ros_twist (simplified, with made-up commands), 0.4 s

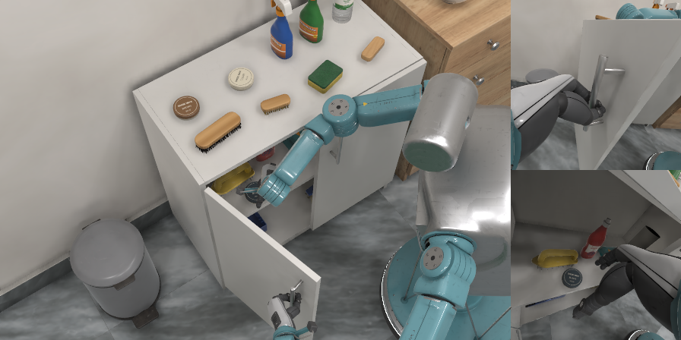R 656 -57 634, 21 0 -98, 0 -100 0, 96, tips 16 -9 124, 21 102 125, 4 103 125. L 497 269 647, -39 -69 -61, -87 49 1, 0, tips 14 -46 122, 21 -48 125, 4 -47 123. Camera 427 844 2255, 14 -50 -85, -98 -20 -4

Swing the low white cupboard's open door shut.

right_twist: {linear: {x: -0.137, y: 0.030, z: 0.172}, angular: {x: 0.04, y: -0.29, z: 0.52}}
right_gripper: {position: 0.096}
right_thumb: {thumb_x: 0.000, thumb_y: 0.000, thumb_z: 0.000}
right_index: {index_x: 0.000, index_y: 0.000, index_z: 0.000}
right_middle: {middle_x: 0.000, middle_y: 0.000, middle_z: 0.000}
left_twist: {linear: {x: -0.041, y: -0.068, z: 0.000}, angular: {x: -0.09, y: 0.04, z: 0.17}}
left_gripper: {position: 0.000}
left_thumb: {thumb_x: 0.000, thumb_y: 0.000, thumb_z: 0.000}
left_index: {index_x: 0.000, index_y: 0.000, index_z: 0.000}
left_middle: {middle_x: 0.000, middle_y: 0.000, middle_z: 0.000}
